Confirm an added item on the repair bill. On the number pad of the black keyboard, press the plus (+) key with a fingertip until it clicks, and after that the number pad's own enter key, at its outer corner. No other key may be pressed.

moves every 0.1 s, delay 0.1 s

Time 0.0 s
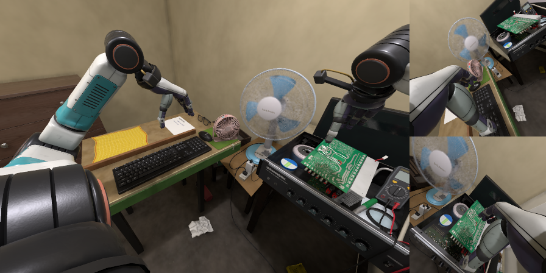C535 R592554336500600500573500569093t515490622i521603619m504605623r487605619l472601598e598522241 L477554355500600500427500431093t515510622i521397619m504395623r487394619l472398598e402560315

hold
Lt507496501i500497499m500499500
Lt534477501i501491496m500490498r500496499
Lt556447489i503477487m500481494r498486493l497496497
Lt550422469i505471479m500466482r497476485l494491493
Lt514414455i504475478m500470481r496471477l491485487
Lt485435462r497479481l492486485
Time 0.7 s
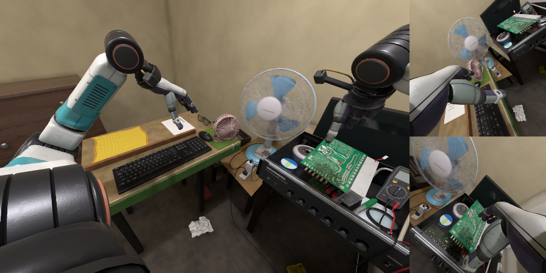C535 R592554336500600500573500569093t515490622i521603619m504605623r487605619l472601598e598522241 L477554355500600500427500431063t578446604i525369603m504367612r485375609l467392594e402560315

Lt479468481i501497497m501490491r498494494l495494494
Lt488491497i499506506r499499498l498498497
Lt495507507i493527521m499513510r500506506l499502502
Lt492522512i491556527m499566522r502545521l502520514
Lt481535510i493574518m501596502r506588507l510557516
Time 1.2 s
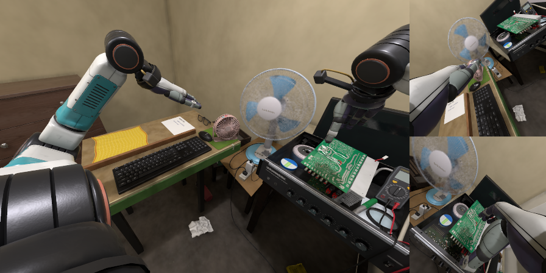C535 R592554336500600500573500569093t515490622i521603619m504605623r487605619l472601598e598522241 L477554355500600500427500431018t558403581i522378609m504362608r483366601l461383586e402560315

Lt470543499i498559505m503588473r508593476l516575494
Lt473535495i501530497m500548467l515562473
Lt482522493i500506499l513528474
Lt493508497i500503499m501504492r501505491l507507486
Lt496503497i500503499r500502493l503502494
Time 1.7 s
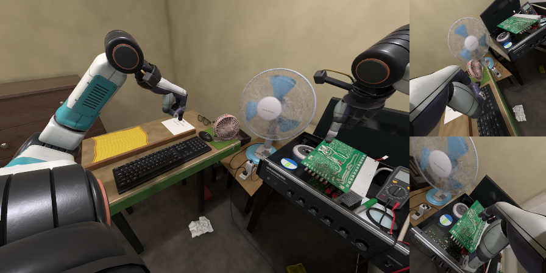C535 R592554336500600500573500569093t515490622i521603619m504605623r487605619l472601598e598522241 L477554355500600500427500431000t524453582i517445621m506463590r491467584l479466576e402560315

L502502508t498502498i500505499
L506505521l500501498
L509510535l500500499
L512515545
R500499499 L513519549t499500500
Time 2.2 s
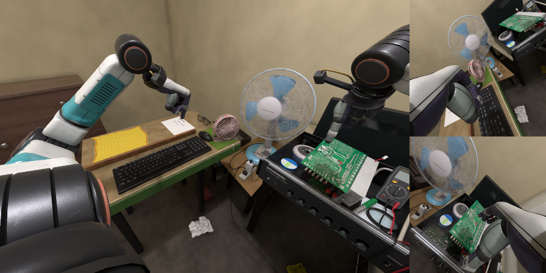C535 R592554336500600500573500569093t515490622i521603619m504605623r487605619l472601598e598522241 L480557366500600499427499431000t522455580i518450619m506464587r491468578l480468571e403554318

L513523548
L513527546
L513531544
L511536541
L509541536
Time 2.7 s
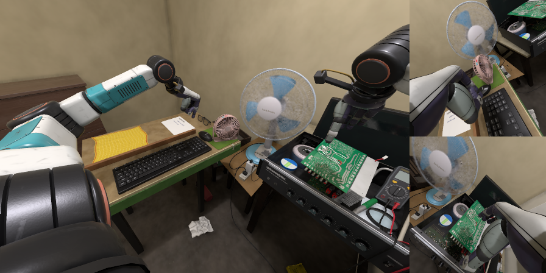C535 R592554336500600500573500569093t515490622i521603619m504605623r487605619l472601598e598522241 L487572391499600499427499432000t522455580i518450619m506464587r491468578l481468571e407537326

L507546530e517459516
L506549524e525465517
L505550517e527480517
L503547511
L502539506
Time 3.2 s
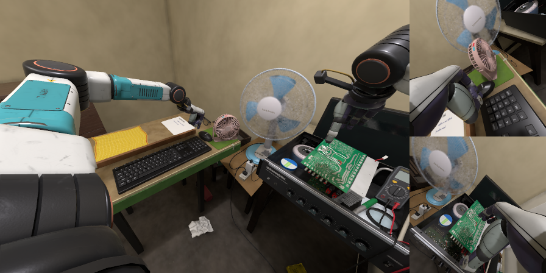C535 R592554336500600500573500569093t515490622i521603619m504605623r487605619l472601598e598522241 L490598405499600499427499432000t522455580i518450619m506464587r491468578l481468571e420522335

L501528502
L500516500
hold
R499499500
hold
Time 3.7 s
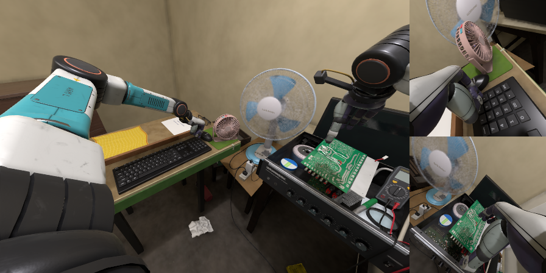C535 R592554336500600500573500569093t515490622i521603619m504605623r487605619l472601598e598522241 L491608406500600500427500431000t522455580i518450619m506464587r491468578l481468571e424522337

hold
L500503500
L500508500
L499510500
L499509500
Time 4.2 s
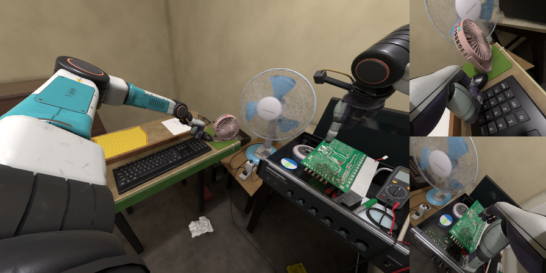C535 R592554336500600500573500569093t515490622i521603619m504605623r487605619l472601598e598522241 L490611406500600500427500431000t522455580i518450619m506464587r491468578l481468571e425523338

L500506500
L500504500
L500498500
L500492499
L503488495i500499500
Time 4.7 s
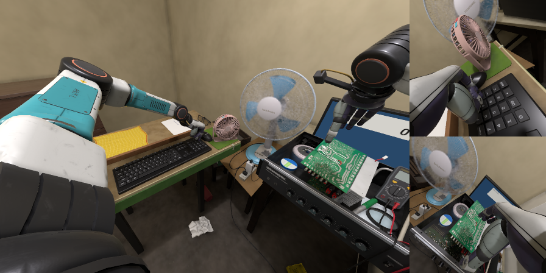C535 R592554336500600500573500569093t515490622i521603619m504605623r487605619l472601598e598522241 L491612406500600500427500431000t522455580i518451619m506464587r491468578l481468571e425523338

L509487487
L514491480
L518496475
L516500478
L510503485
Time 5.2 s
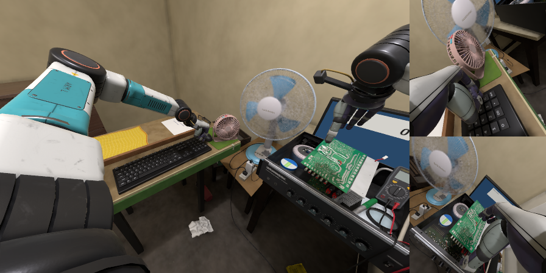C535 R592554336500600500573500569093t515490622i521603619m504605623r487605619l472601598e598522241 L498608396500600500427500431000t522455580i518450619m506464587r491468578l481468571e425518337

L505504492
hold
hold
hold
hold
hold
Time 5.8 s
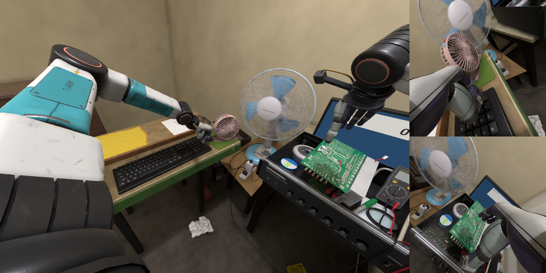C535 R592554336500600500573500569093t515490622i521603619m504605623r487605619l472601598e598522241 L499609394500600500427500431000t522455580i518450619m506464587r491468578l481468571e426517337

L500503500
L499506500
L500508500
L500508499
L500505499
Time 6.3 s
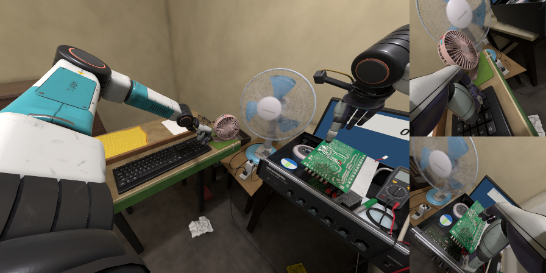C535 R592554336500600500573500569093t515490622i521603619m504605623r487605619l472601598e598522241 L499613394500600500427500431000t522455580i518450619m506464587r491468578l481468571e427518338

Li499496501
L500493499i499496501
L499483499i500501500
L498469498
L496459497i500502500
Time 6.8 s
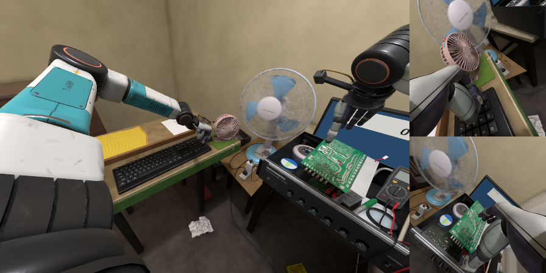C535 R592554336500600500573500569093t515490622i521603619m504605623r487605619l472601598e598522241 L499606394500600500427500431000t522455580i518450619m506464587r491468578l481468571e423517336

L493454494i500501500
L491455491e467530482
L491465491
L493476493
L496487496
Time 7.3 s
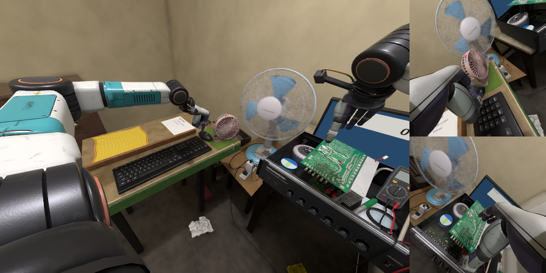C535 R592554336500600500573500569093t515490622i521603619m504605623r487605619l472601598e598522241 L495585391501600500427501431000t522455580i518451619m506464587r491468578l481468571e409534328

hold
hold
hold
Lt499500502i500497501m500500501
Lt498503515i499485504m499496507r500499503l500500501
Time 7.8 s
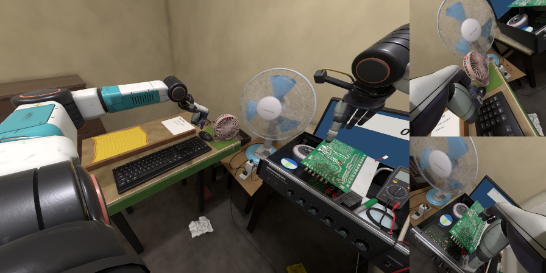C535 R592554336500600500573500569093t515490622i521603619m504605623r487605619l472601598e598522241 L494584390500600500427500431000t521455580i518450619m506464587r491468578l481468571e409536328

Lt496521535i500468504m498476528r499493523l499496513
Lt495542538i501459501m498456534r497464541l494476531
Lt495551525i504464497m499445525r496436536l490449531
Lm500459510r498438517l493438512
Li503489497m500477501r500461500l495456497
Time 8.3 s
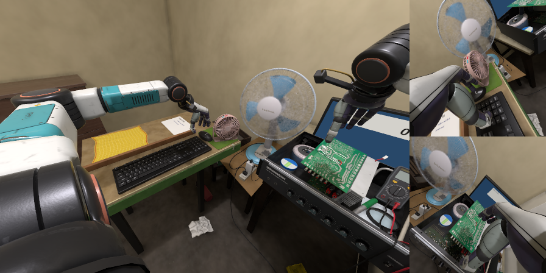C535 R592554336500600500573500569093t515490622i521603619m504605623r487605619l472601598e598522241 L494584390500600500427500431085t515504623i520401621m504408624r487411623l471420606e409536328

Lm500487499l501483495
Lr500494498l502495498
hold
Ll501498499
Ll500497499
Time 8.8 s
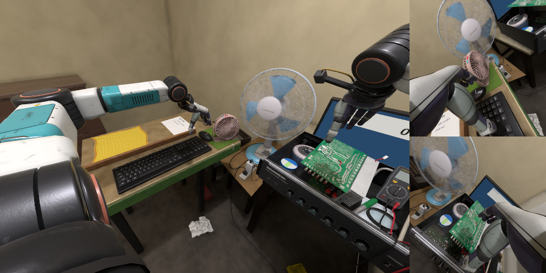C535 R592554336500600500573500569093t515490622i521603619m504605623r487605619l472601598e598522241 L494584390500600500427500431093t515510622i522397619m504395623r487394619l472401600e409536328

hold
hold
hold
hold
hold
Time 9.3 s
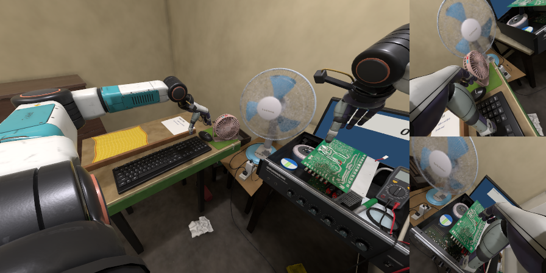C535 R592554336500600500573500569093t515490622i521603619m504605623r487605619l472601598e598522241 L494584390500600500427500431093t515510622i522397619m504395623r487394619l472398598e409536328

done
